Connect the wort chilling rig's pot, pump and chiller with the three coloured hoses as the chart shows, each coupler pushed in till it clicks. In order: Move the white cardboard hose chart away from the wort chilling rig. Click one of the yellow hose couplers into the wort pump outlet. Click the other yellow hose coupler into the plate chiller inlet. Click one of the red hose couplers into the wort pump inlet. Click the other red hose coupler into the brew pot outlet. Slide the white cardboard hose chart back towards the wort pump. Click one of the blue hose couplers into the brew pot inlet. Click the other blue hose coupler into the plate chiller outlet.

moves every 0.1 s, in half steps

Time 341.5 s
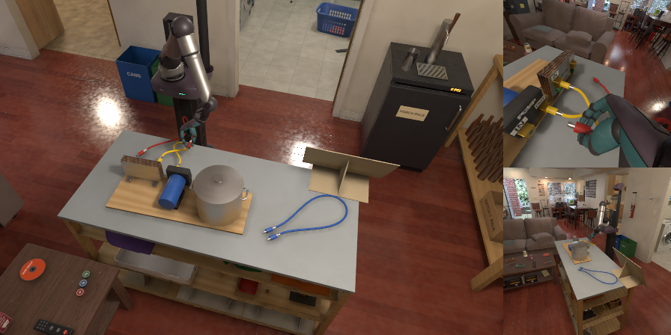C549 R432803546503591459403512521015t515530624i524559625m506560625r490543556l478542551e429678604

R537594413504500494500t505531487i496483492m499486493
R526584419i497483493m499487494
R517568427
R505546442501498497500e511554461
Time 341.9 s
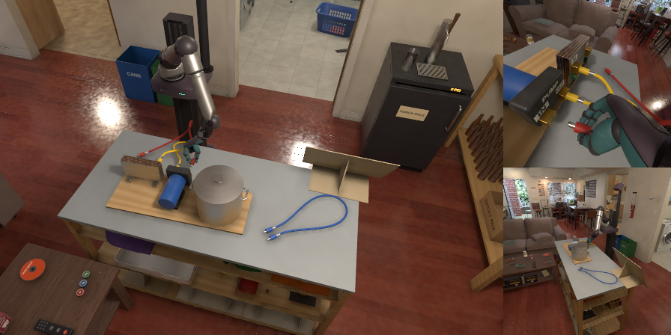C549 R437817533504592460403514522014t515530624i525559625m505560625r490543556l478542551e433693590

R499526458
R495512476
hold
hold
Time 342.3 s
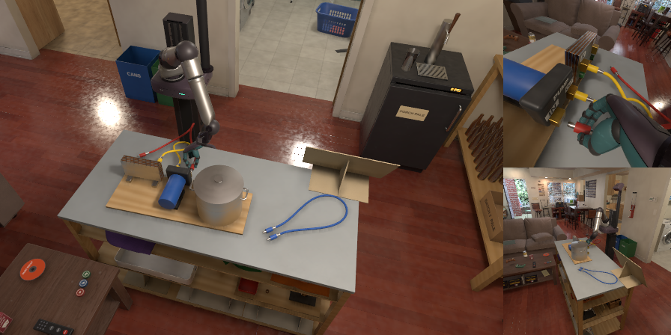C549 R436820528505592461403514521014t515530624i525559625m505560625r490543556l478542551e434697587

hold
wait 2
R497496499498506501500i495482493m500487494
R493496494498512501500
R495496491
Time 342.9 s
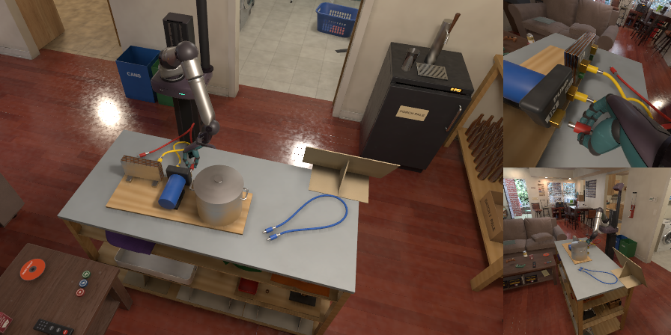C549 R436820528504592460404514523014t515530624i523559626m506560625r490543556l478542551e434698587

R494498490
R496498489t505528490i498483493m500489495
R496498489t504522493i499486495m500492497
R498498488
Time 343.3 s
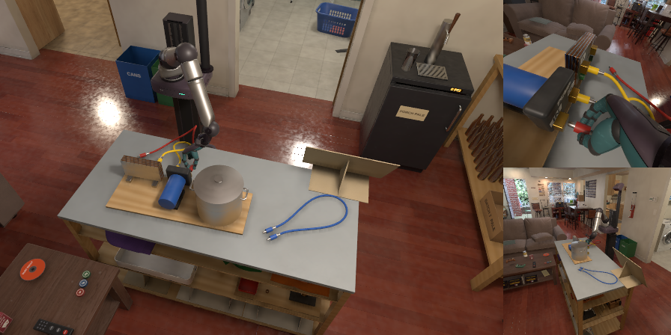C549 R435819526503592460404514526015t516530624i523559626m506560625r490543556l478542551e433699586

R496498489i499486494
R497498493t503523492
hold
hold
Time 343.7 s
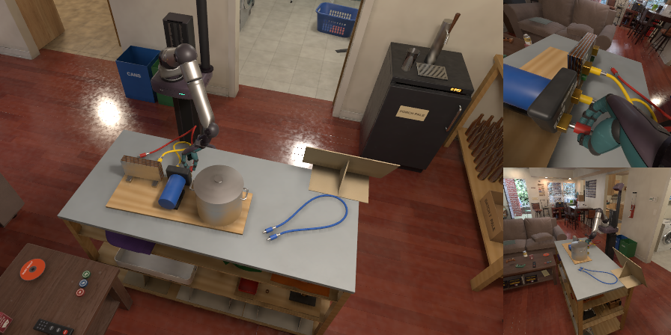C549 R435819524503592460404514526015t515529625i524558625m506560625r490543556l478542551e433699585

Rt504525492i497486495m499491496
Rt505528490i496485494m499490495
Rt505530488i496483493m499488494
R499498498t506532487i497482492
R498498494t505524491i498486494m500491496
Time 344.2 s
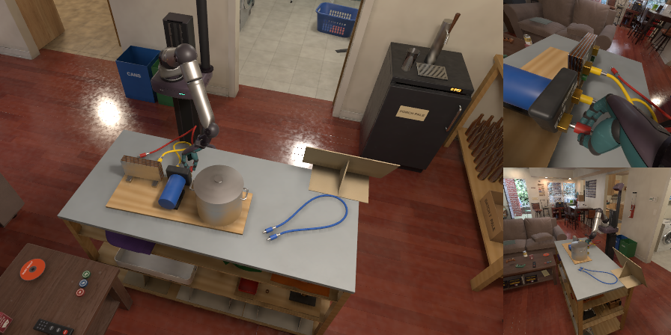C549 R435819524503592460404514526014t515530625i523558625m506560625r490543556l478542551e433699585

R496498489
R496500484t505527490i496484494m500490496
R495500483t506530488i497483493m499489495
R497500482t506532487i498482492m499488494
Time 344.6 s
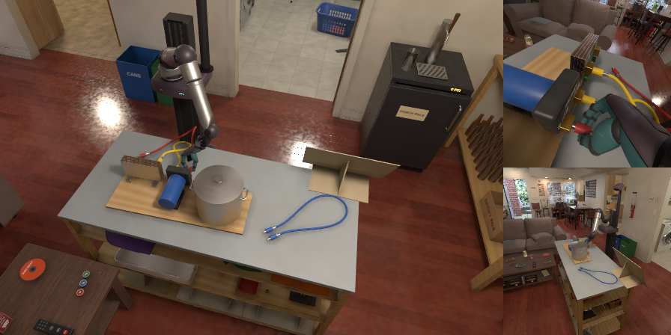C549 R435820522503592460404514526015t514530624i522559625m506560625r490543556l478542551e432700584

R499498486500500506500
R501498485501500519500
R504498483503500531500
R508498482504500537500
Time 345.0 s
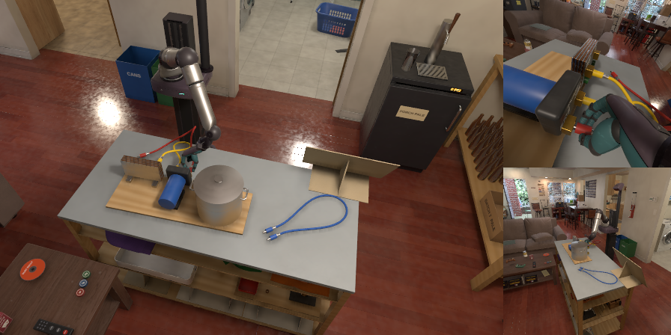C549 R434819522495592462404505526014t512530624i525558625m506560625r490543556l478542551e435704584

R508498482504500539500
R506498483504498539500t506531487i496485494m500486493
R507500484507498540500
R506500487507498540500e550578502
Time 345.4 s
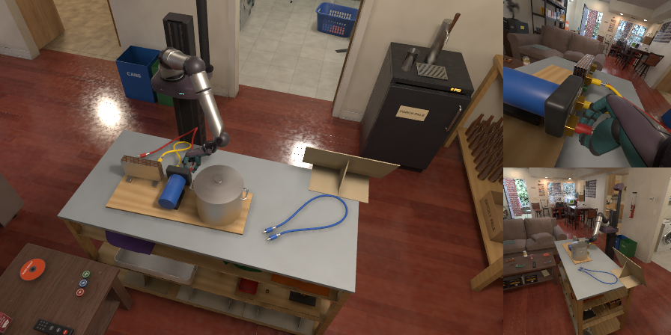C549 R435819520474590466405482526014t512531624i523559625m506561625r490543556l478542551e443714583

R506502487505498541500
R506502487505498541500
R503502486505498535500
hold
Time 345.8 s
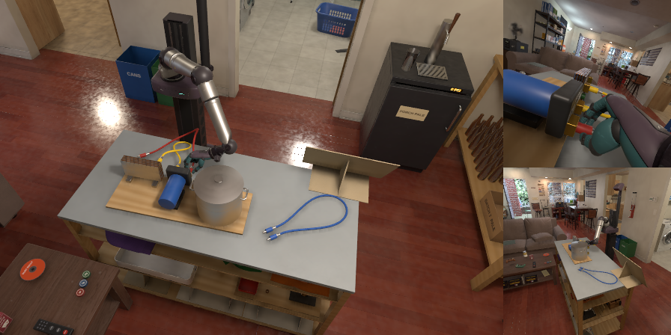C549 R436819520454584470412460525014t512532624i523559625m506561625r490543556l478542551e450727583

R499500492
R497498499
R498498507
R498498511
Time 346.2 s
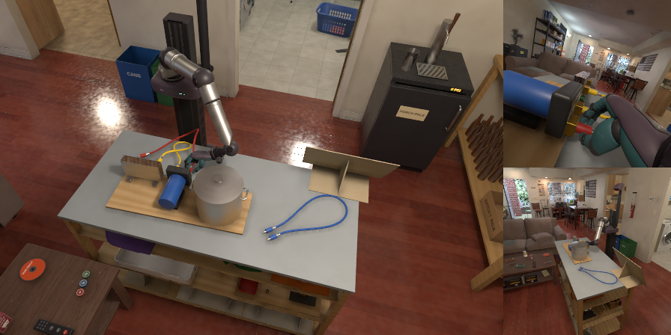C549 R436819520451582470413457524014t512531624i523559625m507561625r490543556l478542551e451729584

R499498513
R498498511
hold
hold
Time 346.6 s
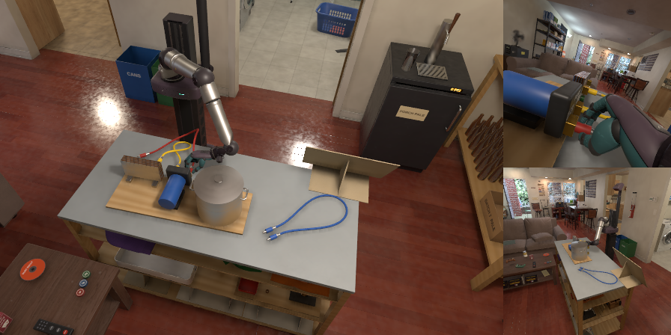C549 R436819521451582470413457524014t514531624i524559625m507561625r490543556l478542551e451727584

Rt502523492i498488496m499489495
R498498507t501508498i499496499m500496499
R498498505t500499500i500501500m500501500
Rt500497500i500503500m500503500
Rt500496499i500505499m500505499
R500498506t500491499i500512499m499510499r500498504l500498504
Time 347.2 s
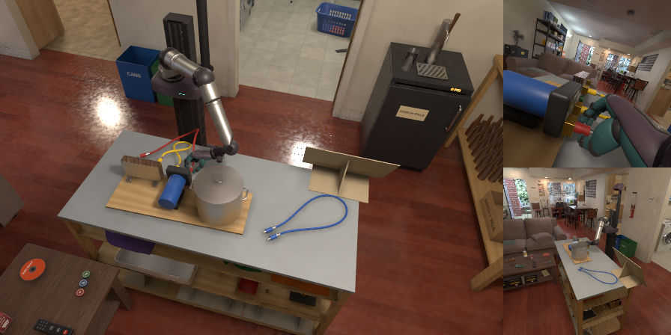C549 R436819521451582470413457524021t514527624i524562625m507564625r490543556l478542551e451728584

R507486512t501492500i500510500m499508500r500499504l500499503
R517470521t501496500i500506500m499505500r500498507l501498506
R525450531m500501500r500500504l500500503
R528434534t500502500r500500504l500500503
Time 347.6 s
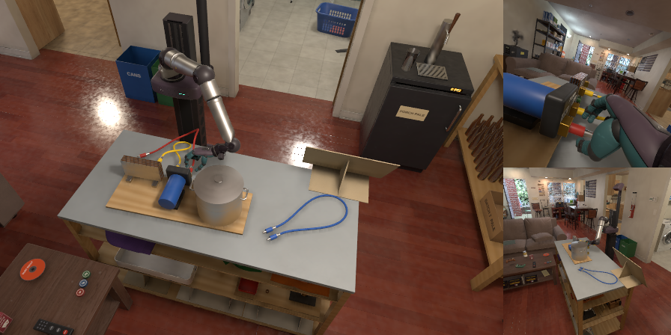C549 R438816524451582470413457524036t515521624i524571625m506572625r490541562l478540556e452724586

R524424527r500500502l500500502
R516424519r500500502e503448525
R509446512
R502470506r500499501l501500501
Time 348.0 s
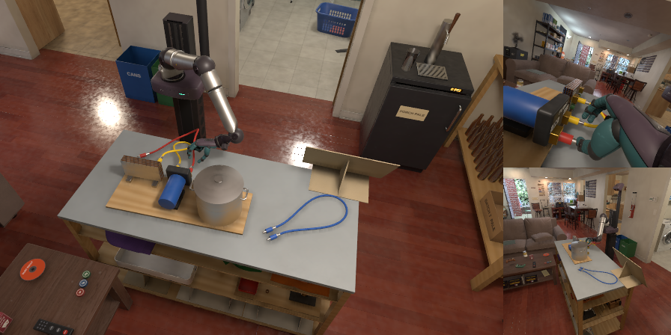C549 R442804527451582470413457523034t515522624i524571625m506572625r490541565l478540558e452715590

Rr500499501
Rl500499501
Rr500500501l500499501
R499498503
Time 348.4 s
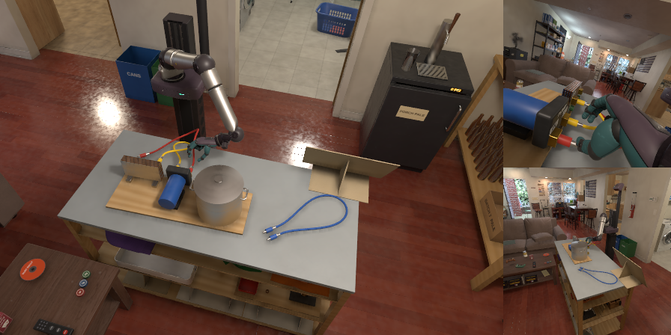C549 R441803527451582470413457524034t515522624i524571625m506572625r490540566l478539560e452714590

B500503500
B500512500
B500525500
B500537500
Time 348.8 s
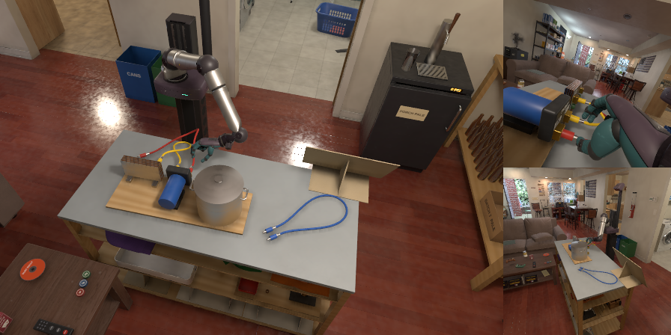C549 R448803526451582470413457524034t515522624i524571625m506572625r490540566l479539560e457714589

B500546500
B500552501
B500555501
B500555500
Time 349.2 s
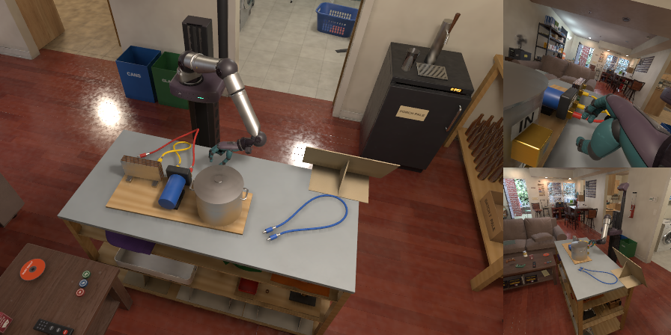C549 R471803520451582470413457523034t515522624i524571625m506572625r490540566l479539560e479714584

B500552500
B500545500
B500535500
B500523500
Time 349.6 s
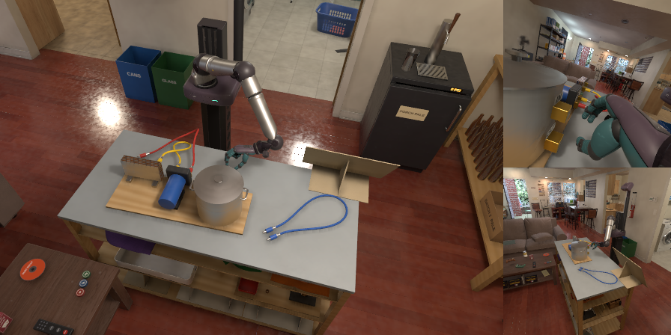C549 R489803516451582470413456524034t515522624i524571625m506572625r490540566l479539560e498714579

B500510500
hold
hold
hold
